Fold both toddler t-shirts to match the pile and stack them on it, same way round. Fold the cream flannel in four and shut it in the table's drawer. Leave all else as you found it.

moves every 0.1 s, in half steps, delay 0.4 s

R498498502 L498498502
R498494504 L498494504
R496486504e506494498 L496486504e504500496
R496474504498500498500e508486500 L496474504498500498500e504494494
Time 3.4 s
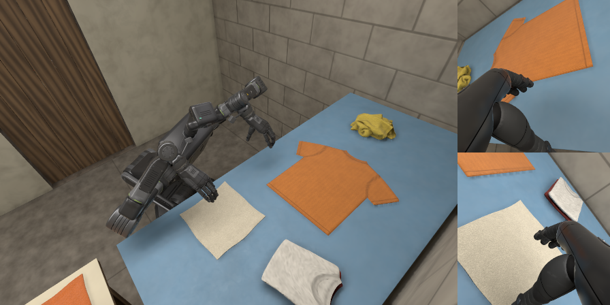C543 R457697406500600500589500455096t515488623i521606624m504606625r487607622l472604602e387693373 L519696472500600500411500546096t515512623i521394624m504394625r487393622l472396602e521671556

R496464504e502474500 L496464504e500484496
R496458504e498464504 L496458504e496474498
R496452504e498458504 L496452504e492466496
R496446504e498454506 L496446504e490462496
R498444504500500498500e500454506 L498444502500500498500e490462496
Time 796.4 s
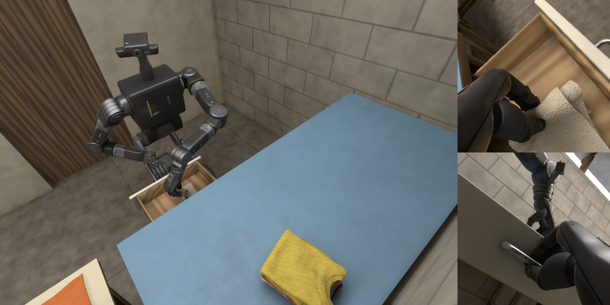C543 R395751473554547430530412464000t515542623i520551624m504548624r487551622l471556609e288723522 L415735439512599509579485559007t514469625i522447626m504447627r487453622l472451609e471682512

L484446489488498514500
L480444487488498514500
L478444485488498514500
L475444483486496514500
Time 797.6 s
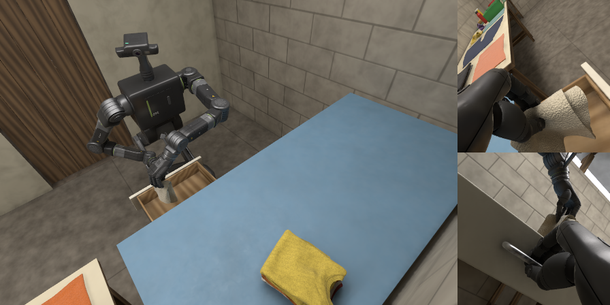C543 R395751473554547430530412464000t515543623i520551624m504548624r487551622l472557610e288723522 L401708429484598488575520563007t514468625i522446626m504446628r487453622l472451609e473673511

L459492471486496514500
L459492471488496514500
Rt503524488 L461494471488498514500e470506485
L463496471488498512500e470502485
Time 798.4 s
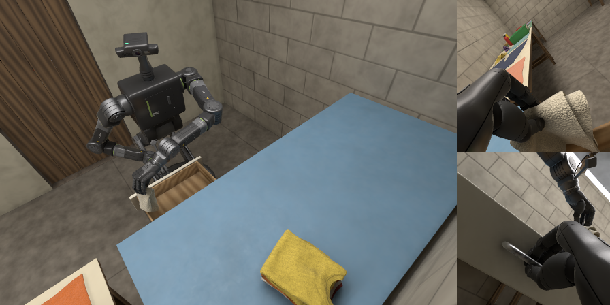C543 R395751473554547430530412464000t515543623i521551624m504548624r487551622l471557609e288723523 L385705417467590472567543560006t513467625i520446626m504445628r487452622l472451609e463673506

L475510483494500504500
L478514485496500504500e468514493
L482512487496500504500e472506493
L484512489e474504493
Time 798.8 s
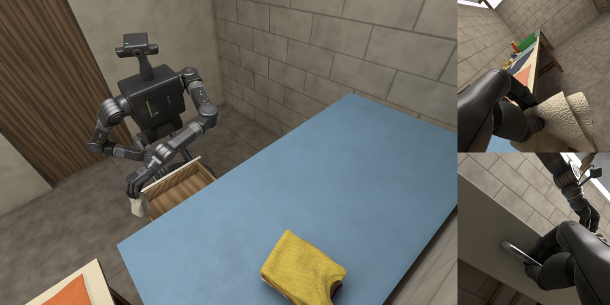C543 R395751473554547430530412464000t515543623i521551624m504548624r487551622l471557609e288723523 L379705412463587467564550558006t513467625i520445626m504445628r487452622l472451609e457677505

L490508492498500502500e480506495
hold
L500498500498498502500
hold
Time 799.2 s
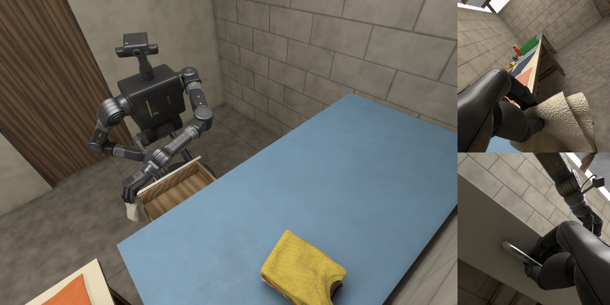C543 R395751473554547430530412464000t515543623i521551624m504548624r487551622l471557609e288723523 L374708409461585465563552557006t513467625i520445626m504445628r487452622l472451609e451679503

hold
hold
hold
hold
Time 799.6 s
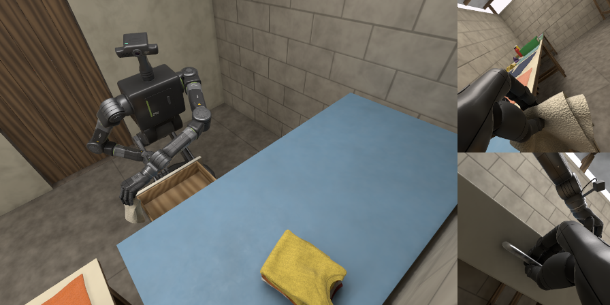C543 R395751473554547430530412464000t515543623i521551624m504548624r487551622l471557609e288723523 L373709408460585464562553557006t513467625i520445626m504445628r487452622l472451609e450680503

Rt502525488
hold
Rr501495498
hold
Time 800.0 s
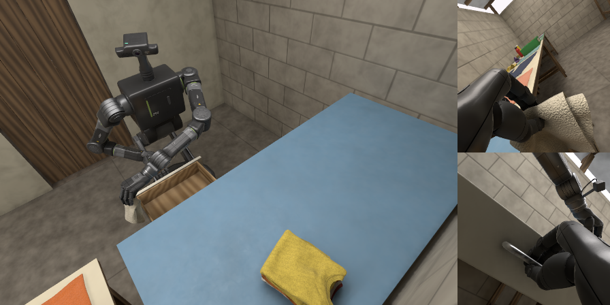C543 R395751473554547430530412464000t515543623i521551624m504548624r487551622l471557609e288723523 L373709408460585464562553557006t513467625i520445626m504445628r487452622l472451609e450680503

hold
L498500498498500502500
L494504496496500504500
L490508496494500504500
L490508496492500506500e486516500
L490508494492498506500
L492510494492498508500
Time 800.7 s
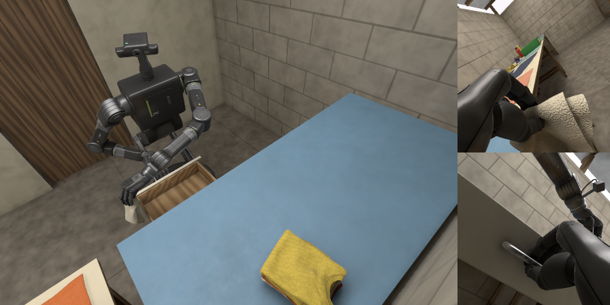C543 R395751473554547430530412464000t514543623i521551624m504548624r487551622l471557609e288723523 L373710407459584463562555556006t513467625i520445626m504445628r487452622l472451609e449681503

L492512496492498508500
Rl501497500 L496514498492498508500e490530506
L498516500494498506500e492520504
L502520502496500504500e494516504
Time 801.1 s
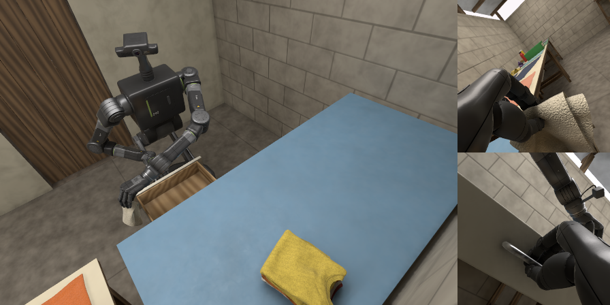C543 R395751473554547430530412464000t514543623i521551624m504548624r487551622l471557609e288723523 L371711406456580460559560554006t513467625i520445626m504445628r487452622l472451609e447685504

Rl501496499 L502522502
L502524504
L504524504
L506526504e496512504
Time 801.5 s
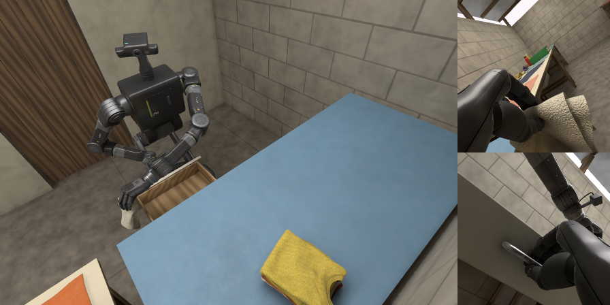C543 R395751473554547430530412464000t514543623i521551624m504548624r487551622l472557610e288723523 L370715405453577456556564552006t513467625i520445626m504445628r487452622l472451609e445690505

L506524504e496510504
L506522506e498510504
L508518508502500498500e500508504
L510512508504500496500e506502502
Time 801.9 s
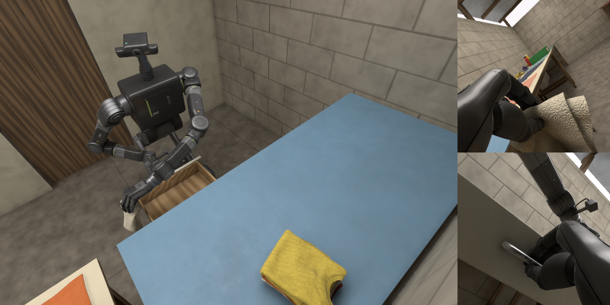C543 R395751473554547430530412464000t514543623i521551624m504548624r487551622l472556610e288723523 L370720405453577456556564552006t513467625i520445626m504445628r487452622l472451609e444693506

L514506510504502496500e514496502
L520506513504502496500
L527506519504502496500
L527506523504502496500
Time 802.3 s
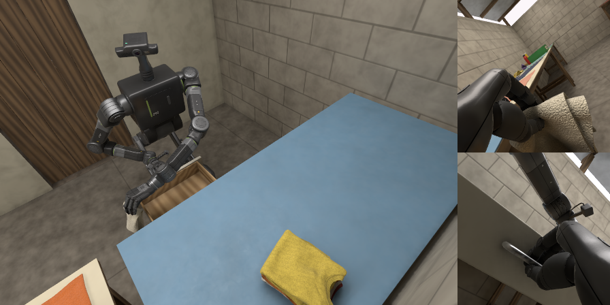C543 R395751473554547430530412464000t514543623i521551624m504548624r487551622l472556610e288723523 L372724406454578457557563553006t513467625i520445626m504445628r487452622l472451609e444694507

L529504523504502496500
Rl500496499 L531504523506502494500
L531506523506504494500
L529506521506504496500
